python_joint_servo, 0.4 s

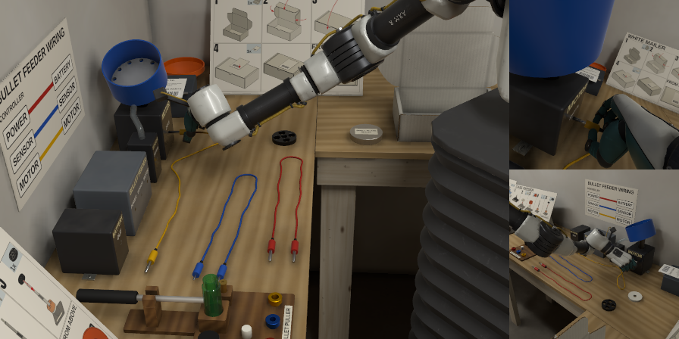R joints -7 49 58 -1 -70 135, 211 -776 40, 13 -38 -91, -65 -73 21, 2, tips 18 34 106, 18 58 108, 6 45 63, -11 43 56, -22 42 51. Torso joints 426. Base. Camera 883 451 809, -49 -69 -53, -80 59 -4
arm.servo_j([-0.121, 0.855, 1.005, -0.014, -1.215, 2.356])
arm.gripper.move(0.002)
arm.move_thumb(0.018, 0.034, 0.106)
arm.move_index(0.018, 0.058, 0.108)
arm.move_middle(0.006, 0.045, 0.063)
arm.move_ring(-0.011, 0.043, 0.056)
arm.move_little(-0.022, 0.042, 0.051)
torso.move(0.426)
base.move(0.000, 0.000, 0.000)

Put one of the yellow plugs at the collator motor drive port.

arm.servo_j([-0.095, 0.848, 0.980, -0.028, -1.207, 2.344])
arm.gripper.move(0.000)
arm.move_thumb(0.018, 0.038, 0.104)
arm.move_index(0.020, 0.051, 0.105)
arm.move_ring(-0.011, 0.044, 0.055)
